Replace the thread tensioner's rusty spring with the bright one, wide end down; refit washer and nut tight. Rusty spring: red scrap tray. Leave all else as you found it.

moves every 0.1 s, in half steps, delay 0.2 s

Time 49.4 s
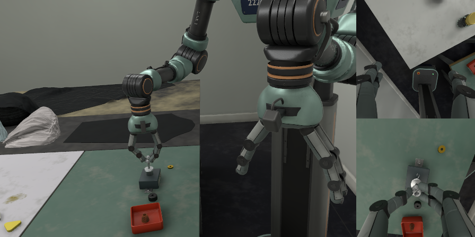C520 R466620491500600500599500514009t500486645i512513646m488513647e509555558 L536571363500600500420500560126t500575645i512426647m488426647e583539421

R503508499
R503508499
R502508501
R502510501
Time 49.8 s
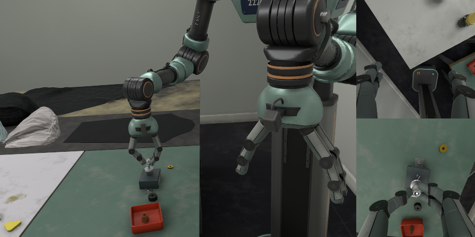C520 R466622491500600500599500514009t500486645i512513646m488513647e510555558 L536571363500600500420500560126t500575645i512426647m488426647e583539421

R502508501
R502508501
R502508501
R502508501
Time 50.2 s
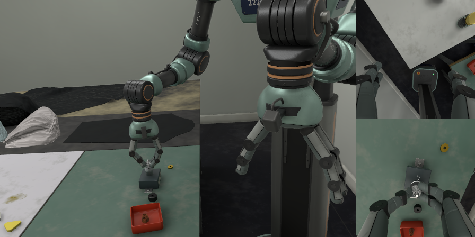C520 R466624491500600500599500514009t500486645i512513646m488513647e510556557 L536571363500600500420500560126t500575645i512426647m488426647e583539421

hold
hold
hold
hold
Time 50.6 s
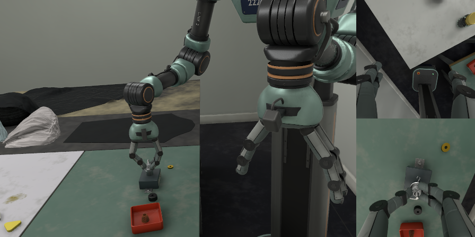C520 R466626491500600500599500514009t500486645i512513646m488513647e511556556 L536571363500600500420500560126t500575645i512426647m488426647e583539421

hold
R501500503
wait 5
Rt500505499i500498500m500496499
Rt500490504i500511503m500512504
Rt500466507i500538506m500532506
Rt500445502i500552503m500546504
Rt500455499i500549498m500549498
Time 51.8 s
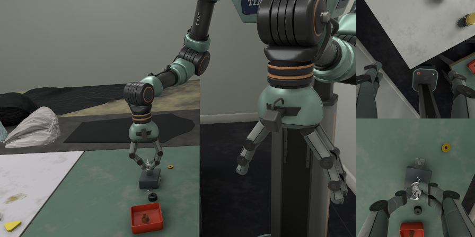C520 R466626491500600500599500514012t500485646i512514647m488514647e511556557 L536571363500600500420500560126t500575645i512426647m488426647e583539421

Rt500468494m500533495
Rt500487495i500516495m500520494
Rt500492497m500510497
Rt500495498
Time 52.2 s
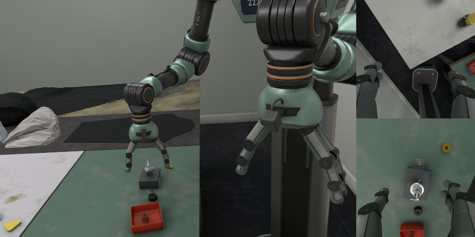C520 R465626492500600500599500514115t500433649i512567649m488564650e511556556 L536571363500600500420500560126t500575645i512426647m488426647e583539421

R502492501t500506499i500493499m500493499
R502484501t500512500i500489500m500488500
R504478502i500489500
R507480508t500509499i500489499m500490499
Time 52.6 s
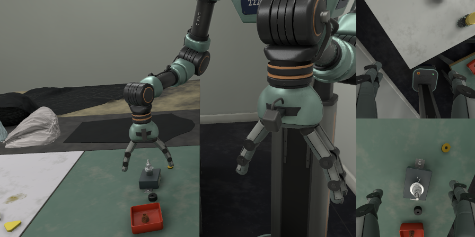C520 R466626491500600500599500514126t500427646i512572647m488572647e511556557 L536571363500600500420500560126t500575645i512426647m488426647e583539421

R510484515t500507500i500489500m500489500
R515490522t500506500i500489500m500489500
R524498531t500506500i500488500m500488500
R530508541t500506499i500488497m500488497
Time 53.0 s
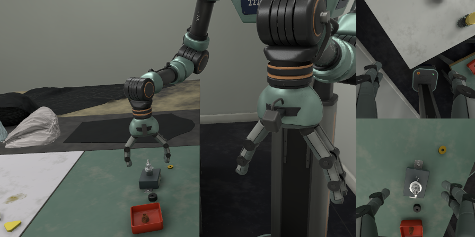C520 R466622493500600500599500514099t500441646i512557647m488557647e510555559 L536571363500600500420500560126t500575645i512426647m488426647e583539421

R535514549t500507499i500488493m500488493
R540520551t500508500i500487487m500487487
R540524551t500508498i500488486m500488486
R538528552t500509494i500489490m500489490
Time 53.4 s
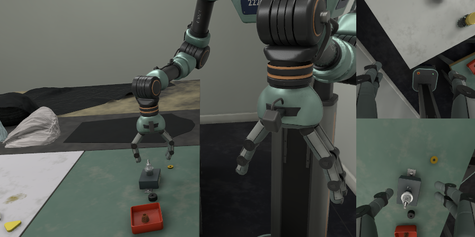C520 R472624500500600500599500514077t500448645i512542644m488542644e512552568 L536571363500600500420500560126t500575645i512426647m488426647e583539421

R533530545t500509491i500490495m500490495
R527530535t500510488i500492499m500492499
R521528525t500512489i500495500m500495500
R514526517t500510492m500497500
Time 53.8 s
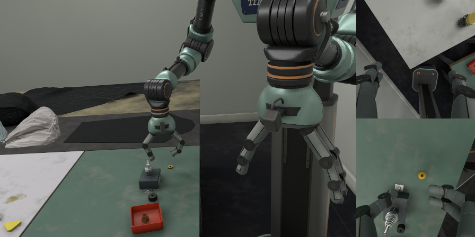C520 R479629511500600500599500514052t500459640i512528631m488528631e517547577 L536571363500600500420500560126t500575645i512426647m488426647e583539421

R509520512t500508496
R504508505t500506499
Rt500495504i500499500
Rt500503501
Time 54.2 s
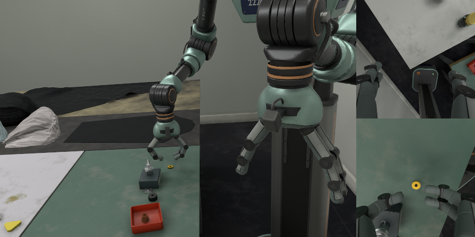C520 R482635514500600500599500514035t500471629i512523631m488523631e521547578 L536571363500600500420500560126t500575645i512426647m488426647e583539421

R502498501
R502506501
R501520503
R501528503i500501500
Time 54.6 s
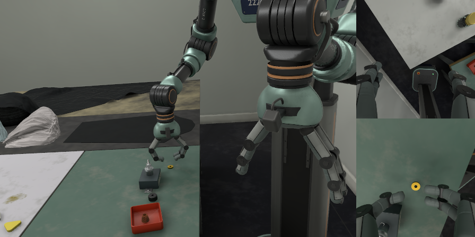C520 R482635515500600500599500514032t500474631i512522631m488523631e521547578 L536571363500600500420500560126t500575645i512426647m488426647e583539421

R503528504
R502522501
R502516501
R502510501t500505500i500495500m500495500
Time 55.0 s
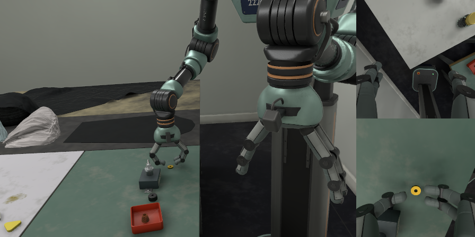C520 R482640515500600500599500514030t500476630i512523631m488523631e522549576 L536571363500600500420500560126t500575645i512426647m488426647e583539421

hold
Ri500495500m500495500
Rt500503500i500495500m500495500
Rt500502500i500495500m500495500
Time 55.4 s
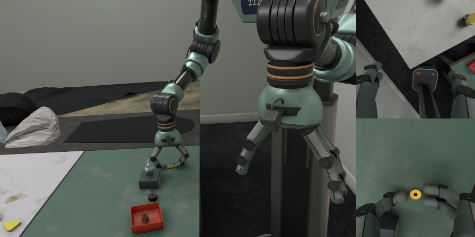C520 R482643515500600500599500514024t500479630i512520631m488520631e523550574 L536571363500600500420500560126t500575645i512426647m488426647e583539421

Rt500503499i500495500m500495500
Rt500503499i500495500m500495500
Rt500504500i500495500m500495500
Rt500504500i500495500m500495500
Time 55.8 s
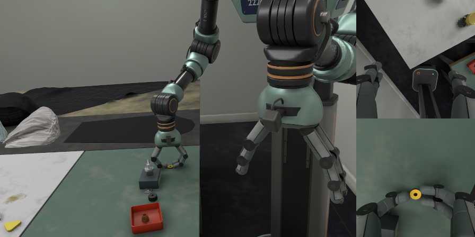C520 R482643515500600500599500514015t500482630i512515631m488514631e523550574 L536571363500600500420500560126t500575645i512426647m488426647e583539421

Rt500500499i500499499m500499499
Rt500502498i500498498m500498498
R500494500t500504497i500496497m500496497
R499480497i500497498m500497498
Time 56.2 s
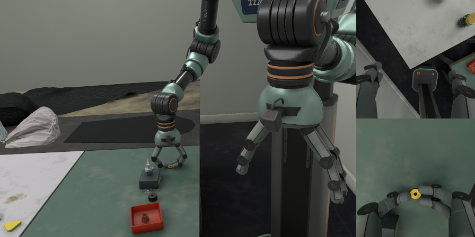C520 R482643515500600500599500514011t500484630i512512632m488512632e523550574 L536571363500600500420500560126t500575645i512426647m488426647e583539421

R492462489t500505498i500496498m500496498
R482446474
R472436455
R464434444
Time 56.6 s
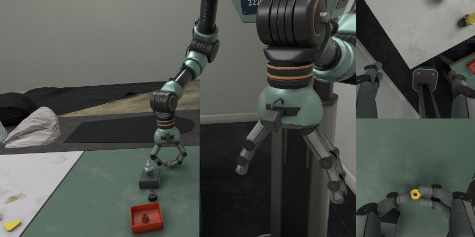C520 R482641515500600500599500514011t500484629i512512631m488512631e522549575 L536571363500600500420500560126t500575645i512426647m488426647e583539421

R458434434
R455438432
R459448437
R467462448
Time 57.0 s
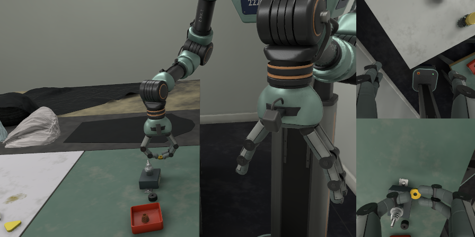C520 R474627504500600500599500514011t500484630i512512631m488512631e515551570 L536571363500600500420500560126t500575645i512426647m488426647e583539421

R477482463
R488502480
R498510495
hold
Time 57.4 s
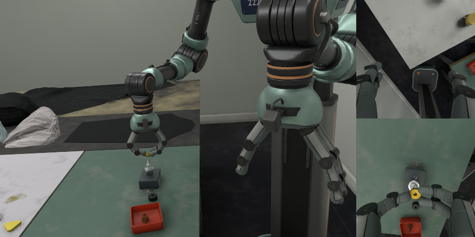C520 R467619493500600500599500514011t500484630i512512631m488512631e509554560 L536571363500600500420500560126t500575645i512426647m488426647e583539421

R502500501
hold
hold
R502500501
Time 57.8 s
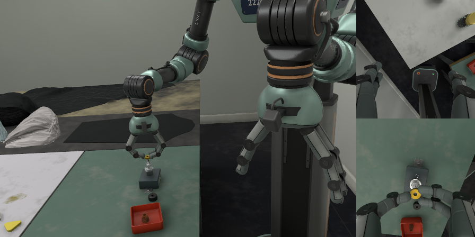C520 R466620491500600500599500514011t500484630i512512631m488512631e510555558 L536571363500600500420500560126t500575645i512426647m488426647e583540421

R502506501
R504510502
R502510501
R502508501
R502508501
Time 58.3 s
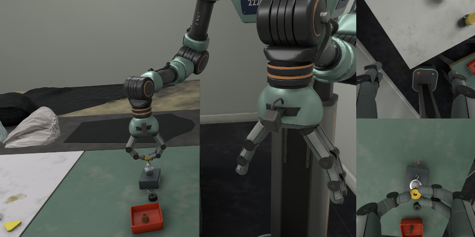C520 R466622491500600500599500514011t500484630i512512631m488512631e510555558 L536571363500600500420500560126t500575645i512426647m488426647e583539421

R502510501
R502510501
R502508501
hold
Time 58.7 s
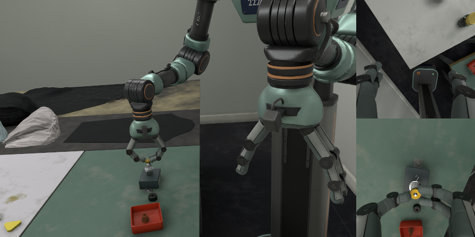C520 R466624491500600500599500514011t500484630i512512631m488512631e511556557 L536571363500600500420500560126t500575645i512426647m488426647e583539421

hold
hold
Rt500504498
Rt500501499i500499499m500499499
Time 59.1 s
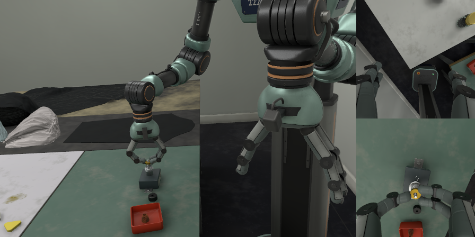C520 R466625491500600500599500514011t500484629i512512631m488512631e511556557 L536571363500600500420500560126t500575645i512426647m488426647e583539421

Rt500499500i500501500m500501500
Rt500498500i500502500m500502500
Rt500496500i500504500m500504500
Rt500495500i500505500m500505500
Rt500495500i500508500m500508500
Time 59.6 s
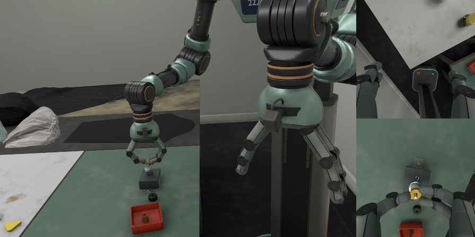C520 R466625491500600500599500514013t500483629i512513631m488513631e511556557 L536571363500600500420500560126t500575645i512426647m488426647e583539421

R502494501t500499500i500504500m500504500
R502482501t500494501i500508500m500508500
R501470498
R504474484t500496500
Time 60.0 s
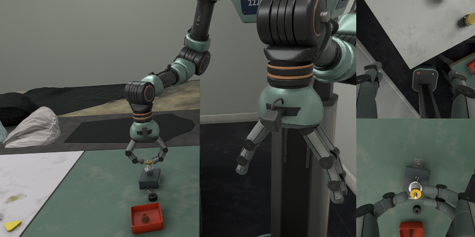C520 R466625491500600500599500514024t500478629i512520631m488520631e511556557 L536571363500600500420500560126t500575645i512426647m488426647e583539421

R507488465t500502500i500498500m500499500
R510510439i500497500
R513526418t500499500i500501500m500501500
R513538409
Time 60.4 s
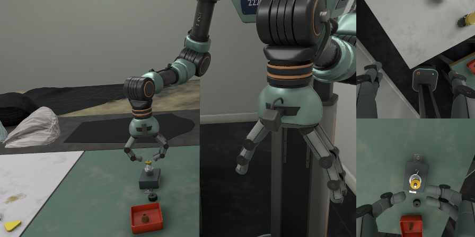C520 R467621487500600500599500514032t500475630i512524631m488524631e511557555 L536571363500600500420500560126t500575645i512426647m488426647e583539421

R514542412
R510540439
R508532468
R503518490
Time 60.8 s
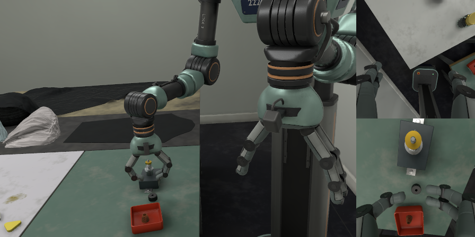C520 R469629469500600500599500514034t500474630i512525631m488525631e517561534 L536571363500600500420500560126t500575645i512426647m488426647e583539421

hold
hold
R502498501
R502502501
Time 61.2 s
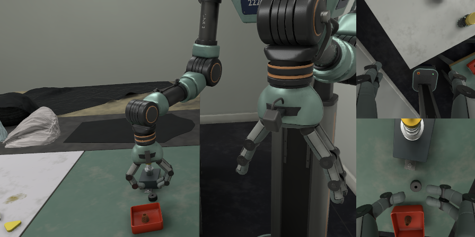C520 R470633467500600500599500514035t500473630i512525631m488525631e518562529 L536571363500600500420500560126t500575645i512426647m488426647e583540421

R502514501
R502526501
R502534501
R502538501
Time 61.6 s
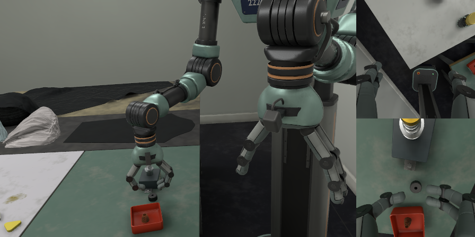C520 R470635467500600500599500514035t500473630i512525631m488525631e518562529 L536571363500600500420500560126t500575645i512426647m488426647e583540421

R502532501
R502522501t500505500i500495500m500495500
Rt500506500
Ri500495500m500495500
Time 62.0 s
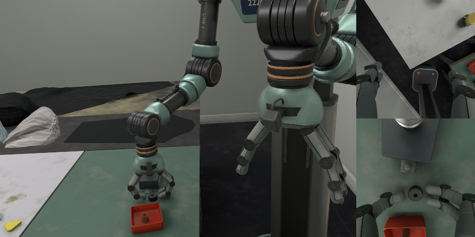C520 R470642466500600500599500514035t500473630i512525631m488525631e517561527 L536571363500600500420500560126t500575645i512426647m488426647e583540421

Ri500495500m500495500
Rt500502500i500495500m500495500
Rt500502500i500495500m500495500
Rt500503500i500495500m500495500
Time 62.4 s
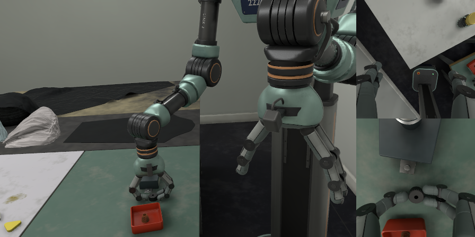C520 R470643466500600500599500514023t500479630i512519631m488519631e517561527 L536571363500600500420500560126t500575645i512426647m488426647e583540421

Rt500498500i500500499m500497500
Rt500502498i500497498m500498498
Rt500506496i500495497m500495497
Rm500496497
R500496500t500507497i500495498m500495498
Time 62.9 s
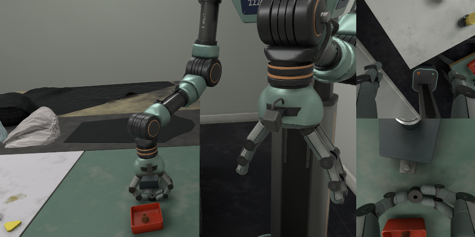C520 R470643466500600500599500514020t500479630i512517631m488516631e517561527 L536571363500600500420500560126t500575645i512426647m488426647e583540421

R501482503t500506498i500494498
R500462509
R498438529
R493422551
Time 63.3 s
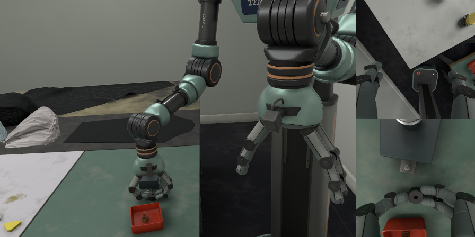C520 R470642467500600500599500514018t500481629i512516631m488516631e517561527 L536571363500600500420500560126t500575645i512426647m488426647e583540421

R492420573t500506498m500494497
R489424587t500507497i500493496m500493496
R491438588t500508497i500492496m500492496
R491456575
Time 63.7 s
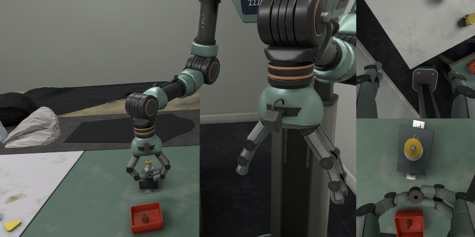C520 R469630473499600500599501514018t500481629i512516631m488516631e517561539 L536571363500600500420500560126t500575645i512426647m488426647e583540421

R497484548
R498504524
R501510507
hold
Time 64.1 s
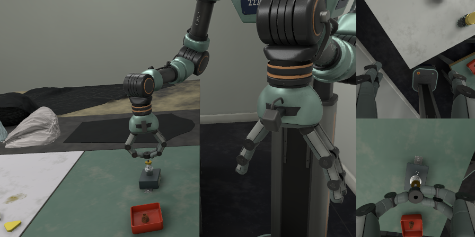C520 R466619490499600500599501514018t500481629i512516631m488515631e510556557 L536571363500600500420500560126t500575645i512426647m488426647e583539421

hold
hold
hold
R502502501
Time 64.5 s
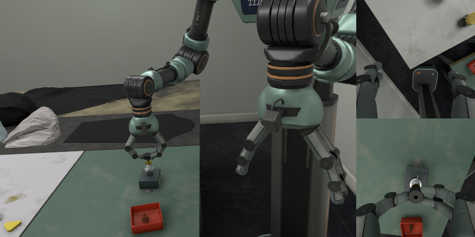C520 R466621491500600500599500514018t500481629i512516631m488516631e510555558 L536571363500600500420500560126t500575645i512426647m488426647e583539421

R502504501
R502506501
R502506501
R502508501
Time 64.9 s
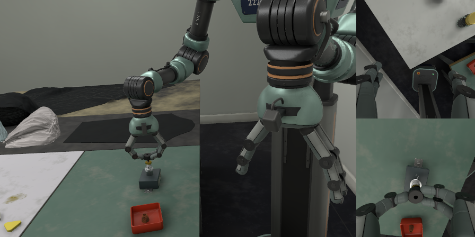C520 R466621491500600500599500514018t500481629i512516631m488516631e510555558 L536571363500600500420500560126t500575645i512426647m488426647e583539421

R502506501
R502504501
hold
hold
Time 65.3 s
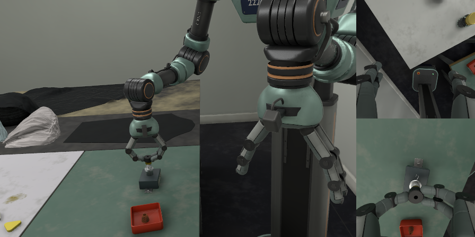C520 R466623491500600500599500514018t500481629i512516631m488516631e511556557 L536571363500600500420500560126t500575645i512426647m488426647e583539421

R501500503500546500500
R501500503500594500500
R501500503500618500500
R501500503500620500500
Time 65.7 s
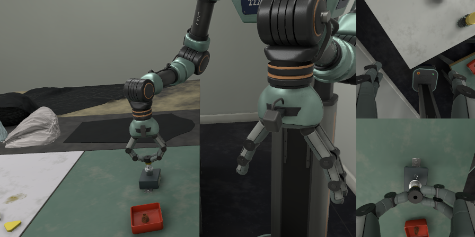C520 R466623491500600500600500495018t500480629i512516631m488515631e510556557 L536571363500600500420500560126t500575645i512426647m488426647e583539421

R501498503500620500500
R501496503502618501500
R501494503502620501500
R502494501499612502500
